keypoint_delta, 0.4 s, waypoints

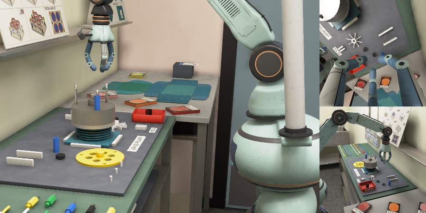R -200 259 1574, -1 100 -1, -33 0 94, 31, tips 0 -24 147, 20 12 147, -20 12 146. Base. Camera 465, 1 24 97, 100 -3 0

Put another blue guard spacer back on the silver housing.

R494552566499500502499500502t500500500i500500500m500500500 B500500500
